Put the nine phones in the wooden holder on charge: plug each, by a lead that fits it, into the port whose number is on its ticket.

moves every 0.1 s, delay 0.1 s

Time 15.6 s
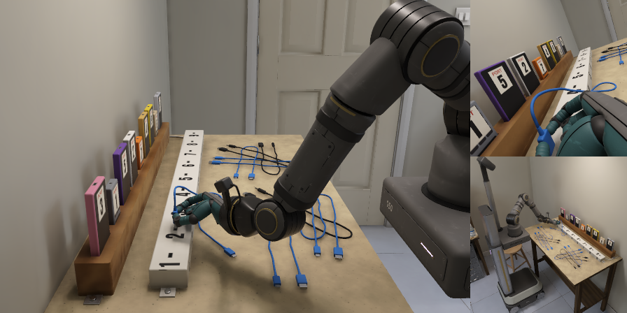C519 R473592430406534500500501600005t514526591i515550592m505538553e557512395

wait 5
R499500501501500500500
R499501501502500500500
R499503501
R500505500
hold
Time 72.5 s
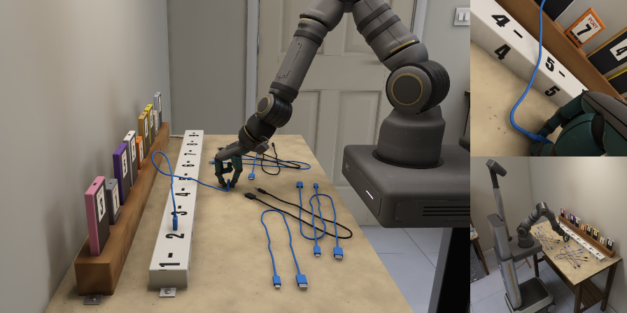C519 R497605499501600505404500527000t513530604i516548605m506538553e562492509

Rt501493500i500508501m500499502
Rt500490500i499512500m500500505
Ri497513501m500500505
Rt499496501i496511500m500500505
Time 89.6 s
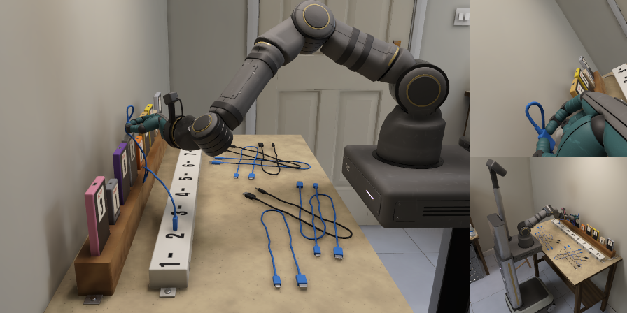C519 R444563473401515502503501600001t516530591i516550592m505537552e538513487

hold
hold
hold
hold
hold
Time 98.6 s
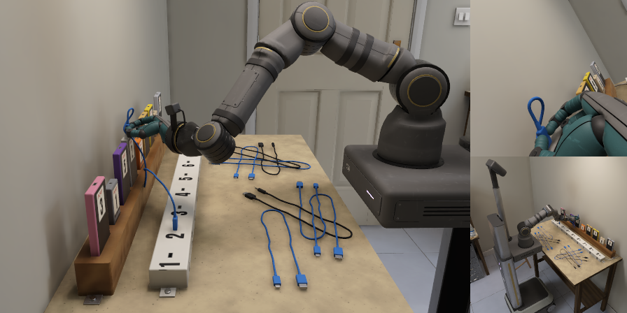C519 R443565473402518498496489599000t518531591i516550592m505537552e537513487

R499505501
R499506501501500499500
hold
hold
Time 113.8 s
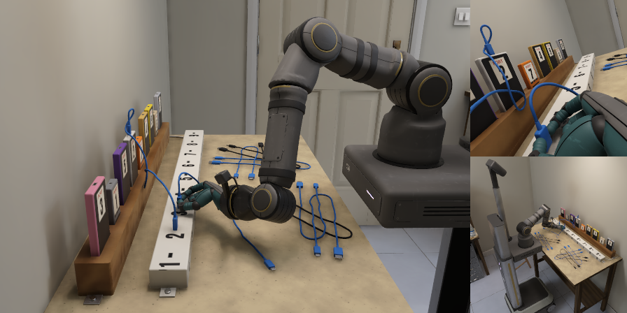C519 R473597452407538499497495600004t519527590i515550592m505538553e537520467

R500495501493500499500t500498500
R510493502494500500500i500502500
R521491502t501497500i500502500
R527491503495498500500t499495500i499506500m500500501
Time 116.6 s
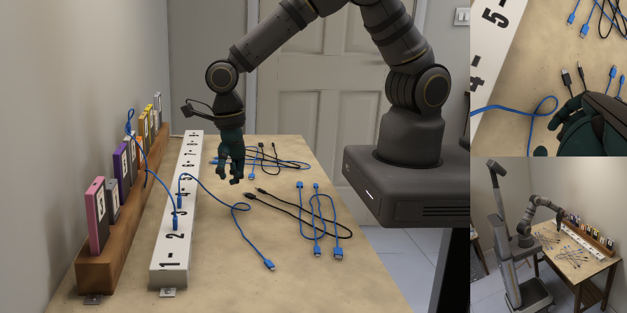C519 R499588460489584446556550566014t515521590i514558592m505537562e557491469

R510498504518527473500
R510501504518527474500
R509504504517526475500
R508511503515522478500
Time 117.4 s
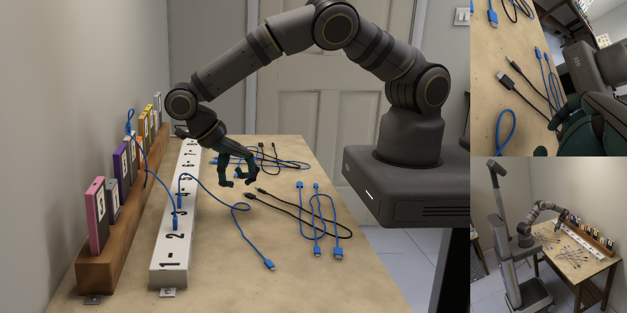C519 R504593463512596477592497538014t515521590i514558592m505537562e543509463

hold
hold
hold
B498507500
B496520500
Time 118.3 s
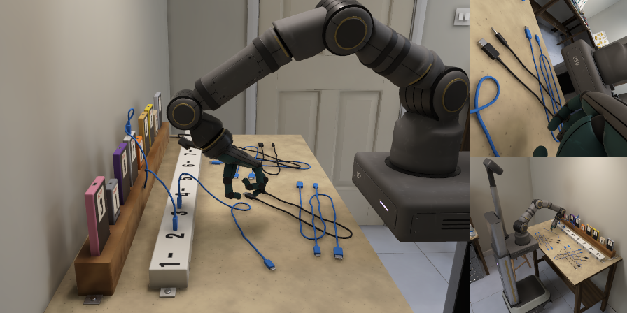C519 R508593447513596476592497538014t515521590i514558592m505537562e547509450

B488559500
B488555500
B490547500
B492537500
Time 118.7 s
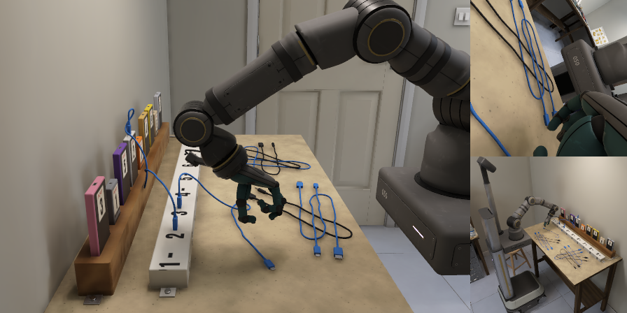C519 R515593420512596477592497538014t515521590i514558592m505537562e554509421

B495524500
B498511499
hold
hold
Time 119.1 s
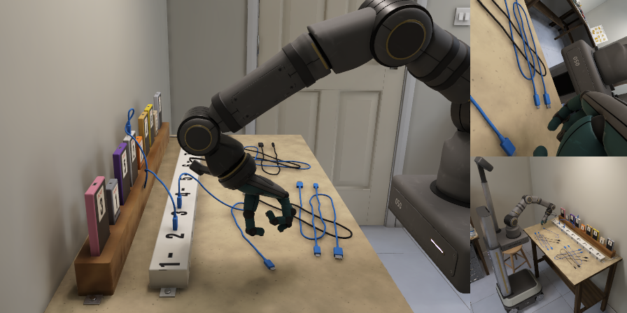C519 R517593415512596476593497538014t515521590i514558592m505537562e556509414

hold
hold
R500511500t499501500i500498499
R500522500500499500500t500505499i501494498m500500499
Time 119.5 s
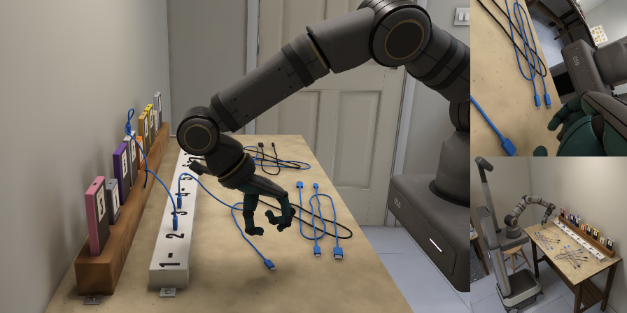C519 R517594415512596476593497538013t514521590i514558592m505537562e555510414

R500531500t500502499i501498499m500500501
R500533500501499500500t501506498i501495498m500500499
R500529500t500499500i500500501m500500501
R500523500t500502499i500496499m500500499
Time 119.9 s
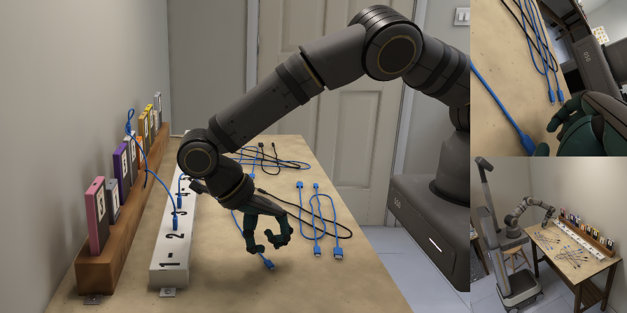C519 R517603414513596477592497539007t515526589i515553590m505537562e553514414

R500516501t500498501i499502501m500500501
R500511501
hold
hold
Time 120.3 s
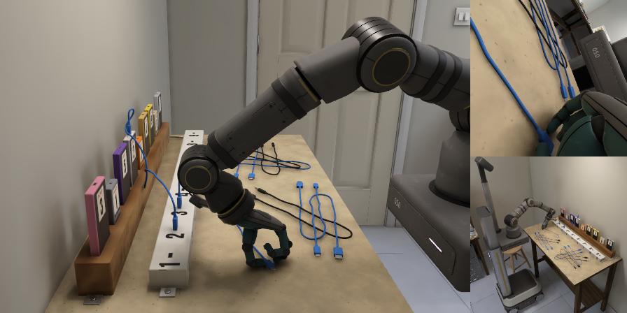C519 R517608414513597477592497539008t515524590i515554591m506537562e552518413

Rt500499501i500501501
hold
Rt500498501i500502501
hold
Rt500504501i500496501
Rt500504501
hold
Ri500495500
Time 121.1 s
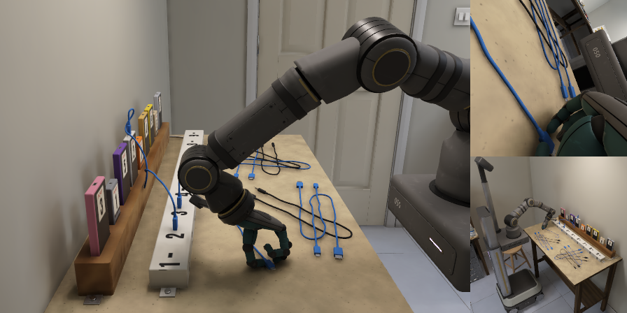C519 R517608414513597477592497539006t514526590i515553591m506537562e552518413

Rt500502500
Rt500499500i500499500
Rt500500499i500499499m500500499
Rt501503498i501496498m500500497
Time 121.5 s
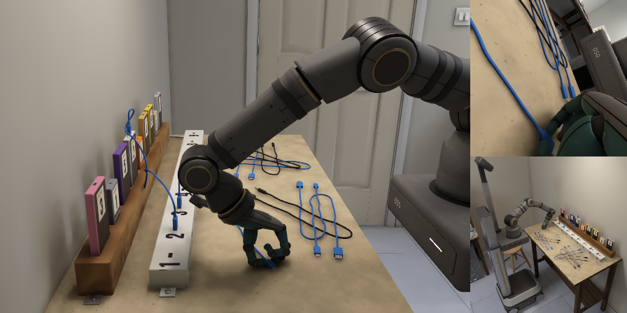C519 R517608414513597478592497539003t514528590i515550591m506537562e552518413

Rt501505497i501494497
Rt501505498m500500497
Rt501506498i501493498m500500497
hold
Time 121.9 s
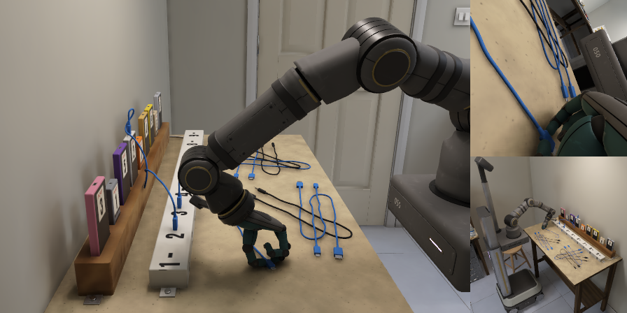C519 R517608414513597477592497539002t515528589i515549590m506537559e551519413

Rm500500497
hold
hold
R499491500500498502500t501509496i502491496m500500498
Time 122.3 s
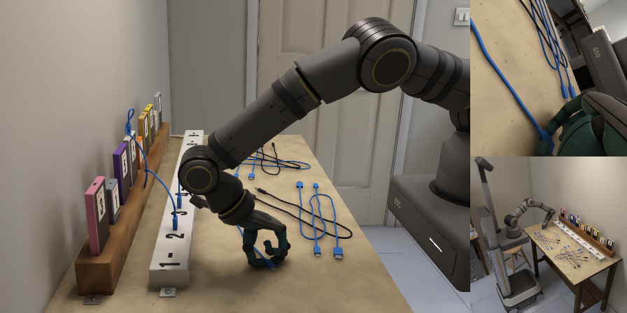C519 R517608414513597478592497539002t515528590i515549591m506537556e552518413

R499480500501495504500t501510496m500500498
R499474500504486509500t501509496m500500498
R498474500506477515500t501506498i500495498m500501498
R497476500506470520500t501504499
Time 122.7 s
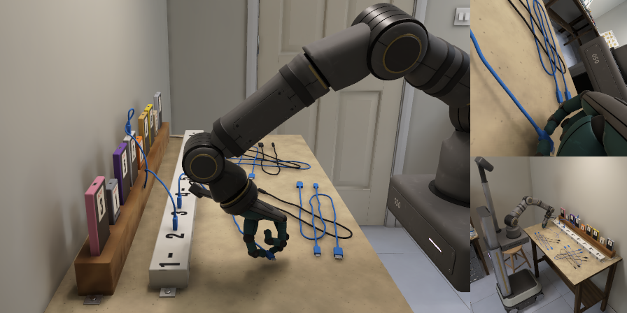C519 R516603414508598481588502547002t515528590i517548591m506537554e554514412

R496478500505468523500t501505498i500494497
R495479500503467523500t501507497i501493496
R494480501501466523500t501508496
R492480502499466523500t501509495i501492495
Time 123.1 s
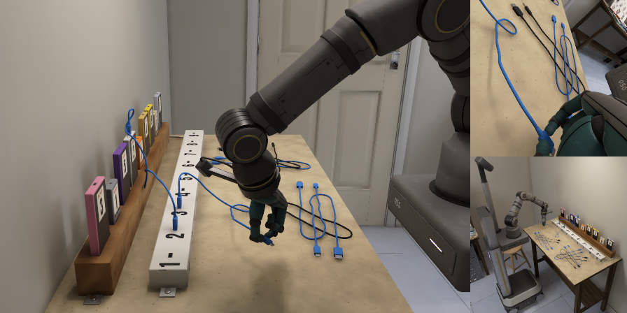C519 R514596414489598485563519576002t515528590i516548592m506538552e566500407

R491481502497465522500t501510495i501491494
R489481503495465521500t501511495i502490494
R487482503493465520500t501509496i502492496
R485482504491465519500t500506497i500495497
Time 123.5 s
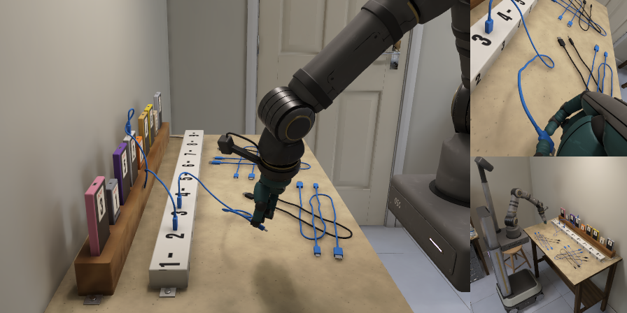C519 R510589415473592473521534592002t515528590i517548592m506538552e578489411

R484482504491466518500t500504498
R484482503491469516500t501506498i500494497
R485484503491472513500t501505498i501495498
R486486503492477511500
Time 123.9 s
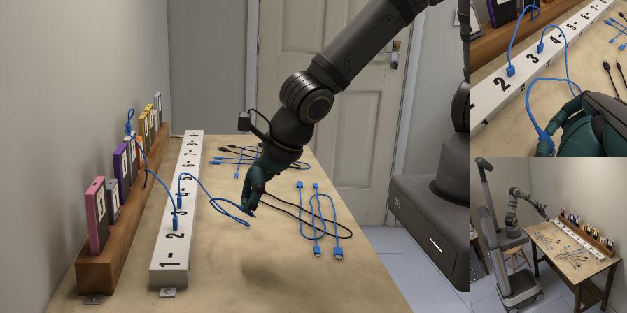C519 R505583415470582452478543587002t515528590i516549592m506538552e585482420

R487487504494481509500t501506497i501494497
R487487503495484508500t501507497i501493496
R488488503495485507500t500506497
R488488503495486507500t500504498i501495497
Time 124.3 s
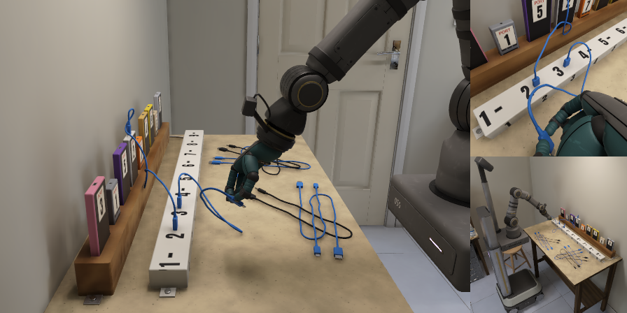C519 R501579415474576440455546577002t515528590i515549592m506538552e586481428

R488487503495487507500
R486485502495487508500i501495498
R483482502496487509500
R476474503496490514500t500506497i501494497
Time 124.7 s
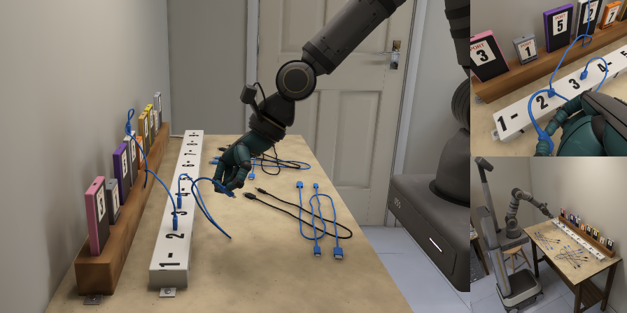C519 R496573415479569431438545565003t515528590i515548592m506538552e584481438

R469467503497495518500t500507497i501493496
R465466502499506523500t500505498i501495497
R462469500501516525500t500506498i501494497
R464478498503524524500t501507497
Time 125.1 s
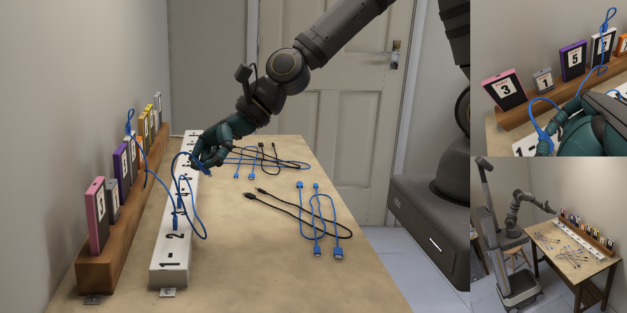C519 R485563416462561431431531566003t515528590i515548592m506538552e584481444

R468486497504528522500t501508497i502492496
R472493497504530519500t501509496i502491495
R476497497505530518500t501510495i502490494
R477500497505531516500
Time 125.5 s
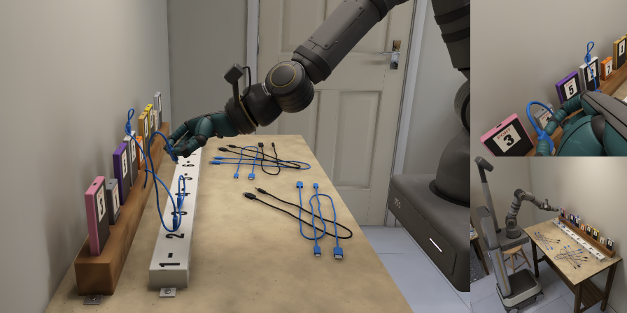C519 R474559415433552448447515583002t515528590i516548592m506538552e580483439

R478502496505532516500
R477504495505533516500
R479506494505533516500
R485506496504524511500
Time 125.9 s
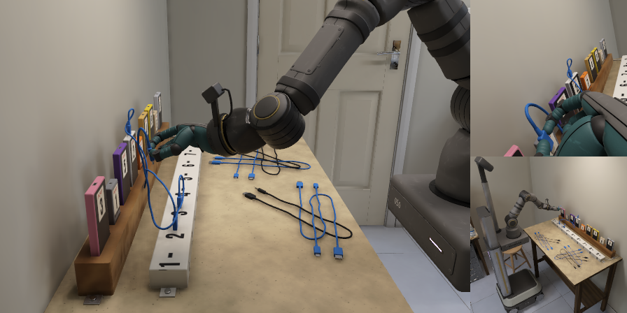C519 R466559415411540479479504598002t515528590i518548591m506538552e567491433

hold
R498501500501505503500t502509496i499492495
Rt501505498i498495497
Rt501504498i498496497
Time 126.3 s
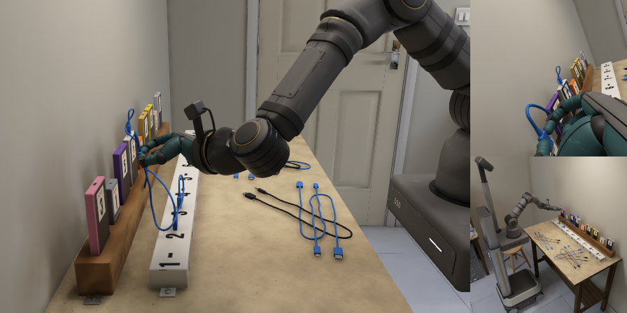C519 R463560415406533496495500600002t515528590i516548591m506538552e559500427

Ri500496498
hold
R497500498501500501500t501507497i501494497m500500501
R488500493501501504500t502510495i502491495
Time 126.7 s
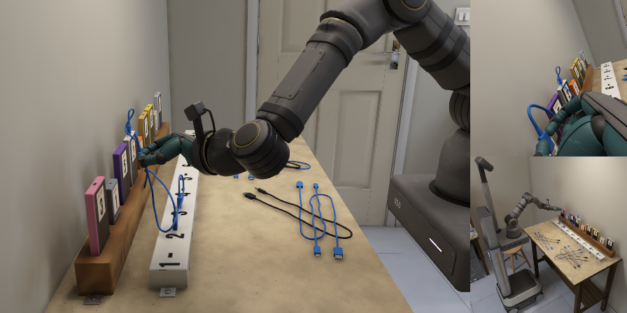C519 R463560415406533496495500600002t515528590i516548591m506538552e559500427

R479501489502502507500
R474502486502502508500t501511495i502490495
R472502484503502509500t501512495i501489494m500500499
R472502484503502509500t501514493i500487492
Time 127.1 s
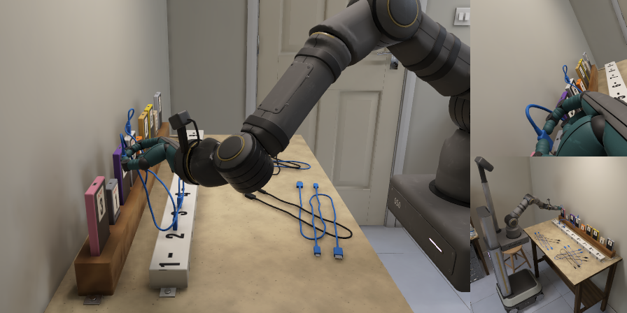C519 R455560410403525499498497600002t515528590i518548592m506538553e554508423

R474503487503501508500t502516491i500485489
R479505492t503518489i504483488
R486505496501500503500t503520487i504482486
R493504500
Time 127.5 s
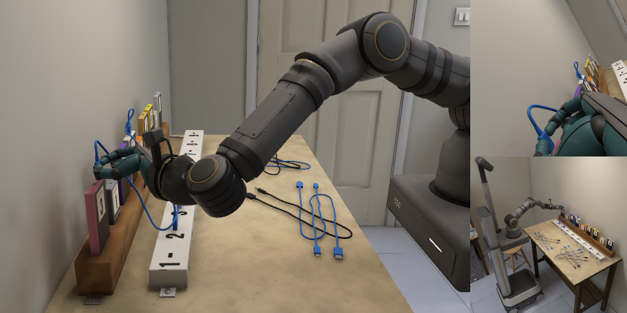C519 R448561407402518500499494600002t515528591i516548592m506538552e551516419

Rt502517491i503485490
Rt501512493i502489493m500500499
Rt501511494i502490494
hold
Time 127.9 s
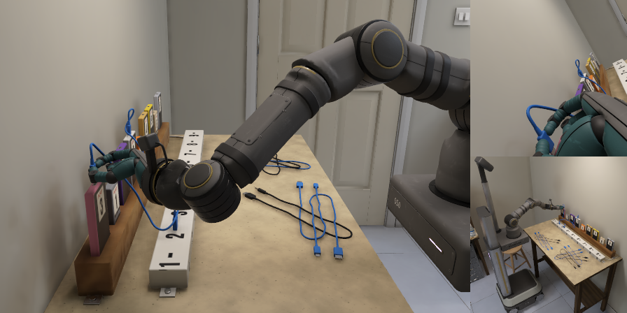C519 R447562406402518501500494600002t515529590i518548592m506538552e550519418

hold
R500499500498500500500
R500499500492502498500
R500499499486504497500
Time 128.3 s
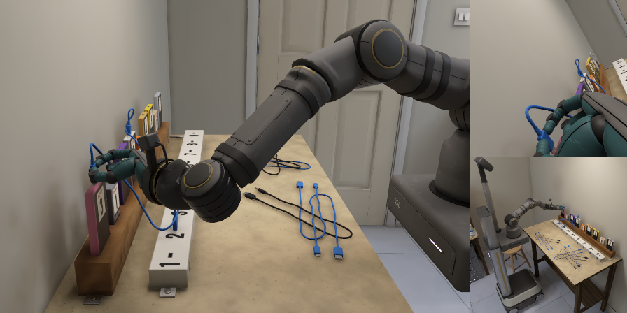C519 R447562406402518500500495600002t515529590i518548592m506538551e550519418

R500499500488503497500
R500500500492502498500
R500500501
hold
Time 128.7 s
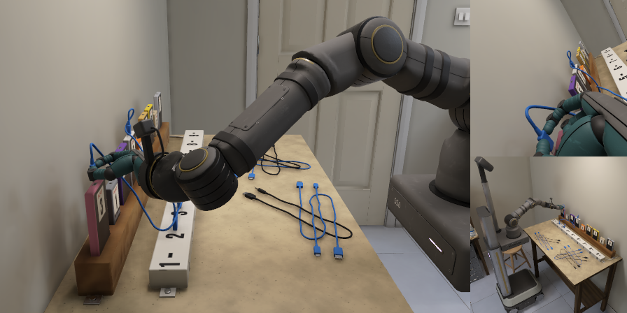C519 R447562406402521501503508600002t515529590i518548592m506538551e550518419

R500500501500500500500
Rt503510495i500489493m500500501
R501499501
R501499500501499500500
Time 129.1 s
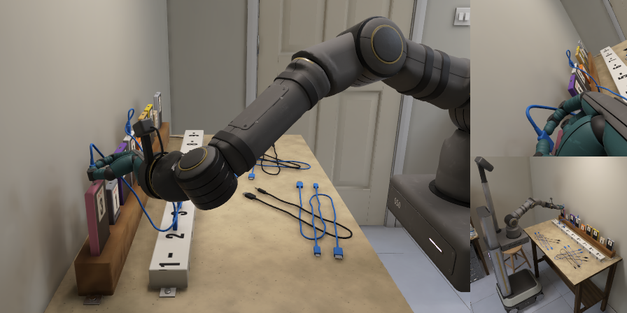C519 R447562406402521501503508600002t516528591i516548592m506538552e550518419

R502499501502499500500t501511495i502490494
R501501501
R501502501
R500504500
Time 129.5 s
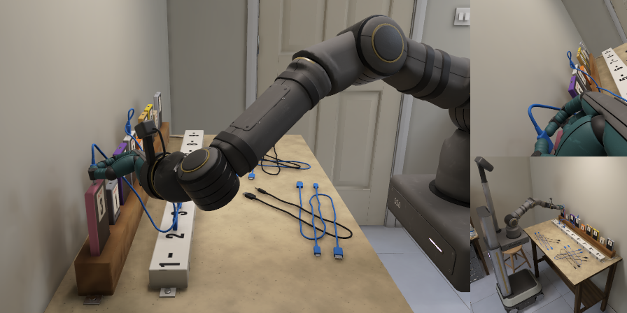C519 R447562406402521501502506600002t517528591i515548592m506538552e550518419

R500504500
R500503501
R499502501501500500500
hold
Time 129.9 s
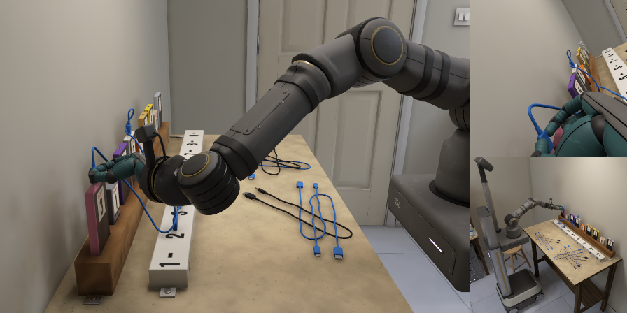C519 R447563406402521501502506600002t517528591i515548592m506538552e550519419

R499502501t500513493i503488492
Rt500515492i503486491
Rt500517490i503484489
Rt501519488i504483487
Rt501521487i505481486
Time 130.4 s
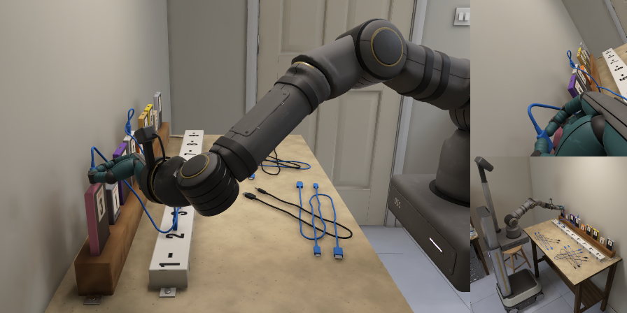C519 R447563406402521501502505600002t517528591i516548592m506538552e550519418

Rt501522486i504480485
hold
Ri505480484
hold
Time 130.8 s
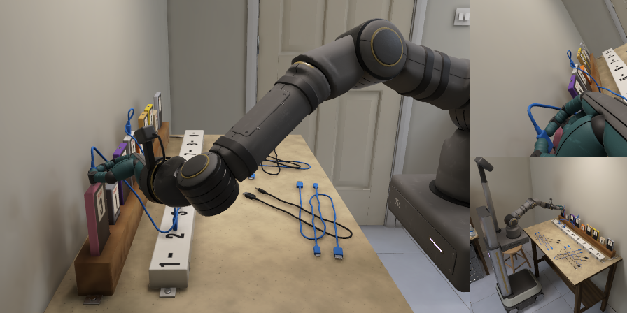C519 R447563406402521501502505600002t517528591i515548592m506538552e550519418

hold
hold
R500499501
R500497501501499500500
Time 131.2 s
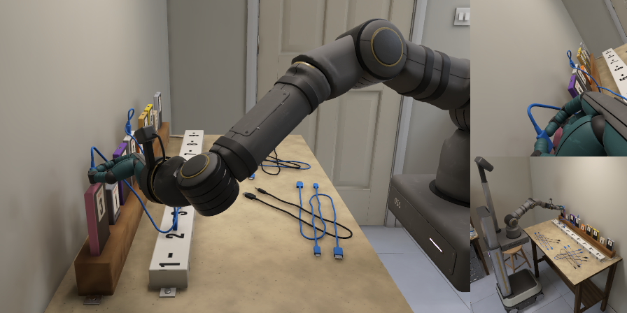C519 R447563406402521501502505600002t517528591i515548592m506538552e550519418

R500496501504498501500
R500495502507496502500t500520486i504481485
R501497502511494502500t500516490i504485489m500500499
R501499502512493502500t499512493i503488492
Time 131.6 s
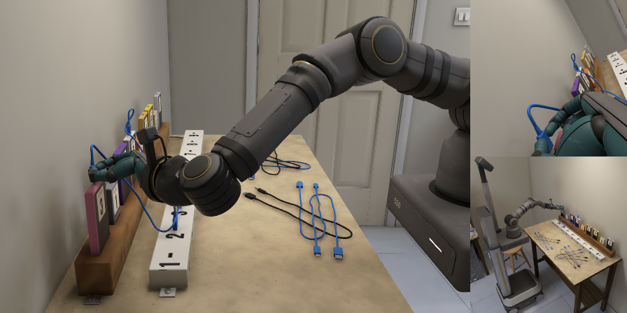C519 R447562406402519499498498600002t517528591i515548592m506538552e550518419

R501500501510494502500t498510494i502490493
hold
R500499501m500500501
hold
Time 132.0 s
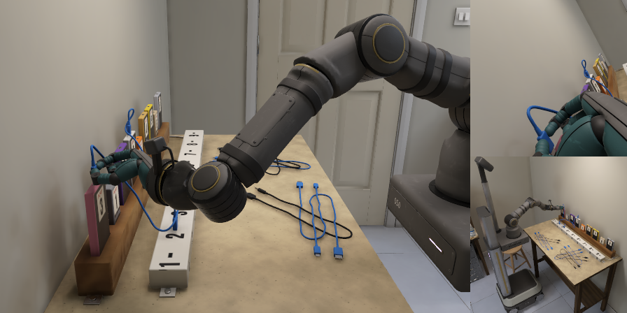C519 R447562406402518495493489599002t515528591i515548592m506538552e550517419

hold
hold
R500499500497503500500t500509496i502491495
R499499500495506500500t501508496
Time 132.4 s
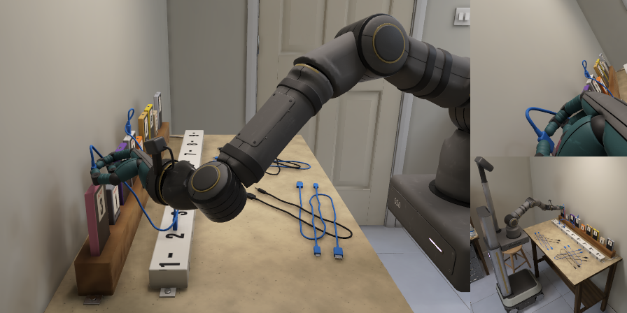C519 R447562406402518496494490599002t514528590i516548592m506538552e550517419

Rt500507497i501492496
R500501500
R500502500t501506498i501493496
R500502500
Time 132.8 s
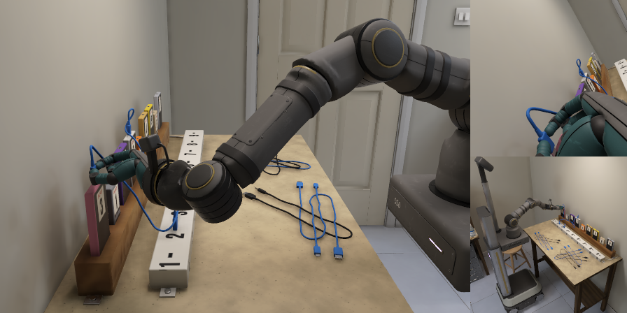C519 R447562406402518499498494600002t514528591i515548592m506538552e550519418

R500502501i501494496
R500502501
R500502501
R500503500i501493496
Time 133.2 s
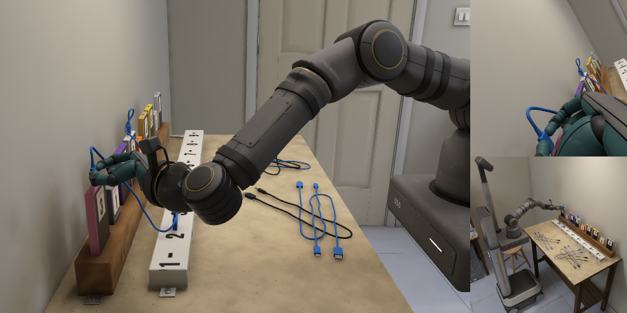C519 R447563406402518499498494600002t515528591i515548592m506538552e550519418

Rt500507497
Rt501509496i502491495
Rt500510495i502490494
Rt501511495i502489494
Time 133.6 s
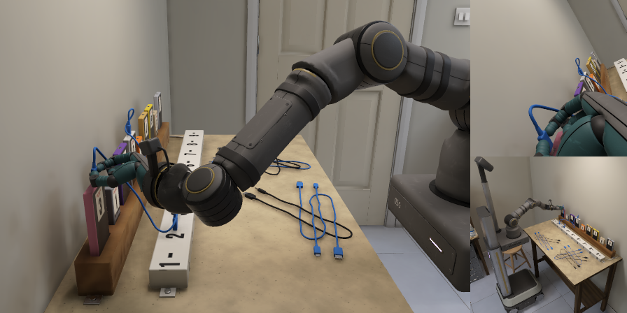C519 R447563406402518499498494600002t515528591i516548592m506538552e550520418

Rt501512494i502488493
hold
hold
hold
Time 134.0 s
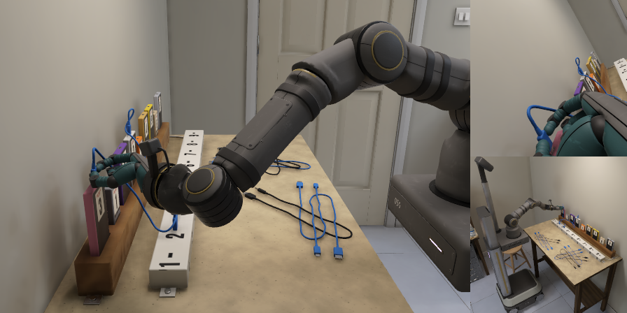C519 R447563406402518499498494600002t515528591i517548592m506538552e550520417

Rt501510495i501490494
R499500502500500499500t501515492i501486491m500500501
R499500502500500498500t502519489i501483487
R499500502500500496500t502518490i499485490
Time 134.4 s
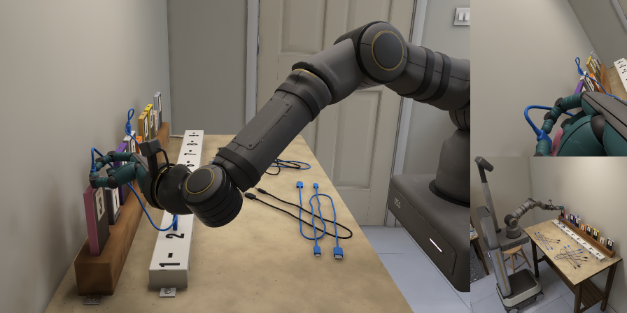C519 R447563406402518499498494600002t515528591i519548592m506538553e550520418

R499502502500500495500t503520488i502482487
R499503502500500495500t503522486i503480485m500500499
Rt503523485i504479484
hold
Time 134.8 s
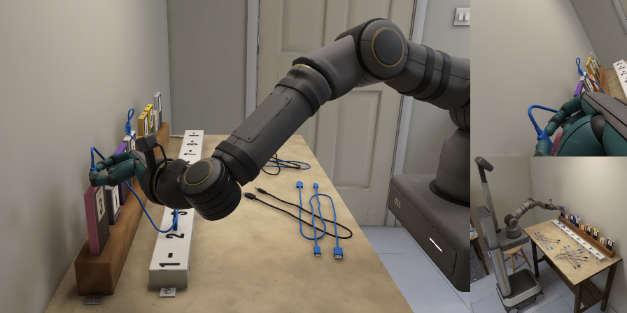C519 R447563406403523500498493600002t515528591i516548592m506538553e550519418

R499503501
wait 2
R499504501499500499500
R498504501
R498505502498499500500
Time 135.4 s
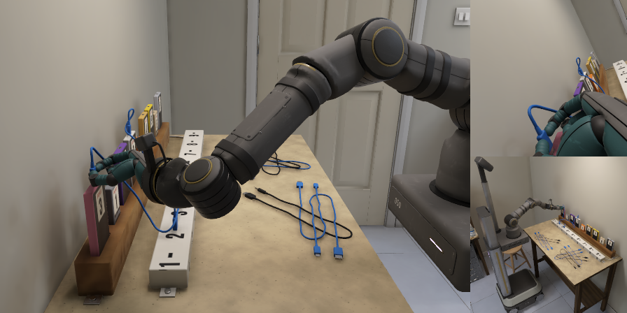C519 R447563406403524499498494600002t515528591i516548592m506538552e550519418

R498505502
R498506502499499500500
R498506501500499499500
R498507501501499499500
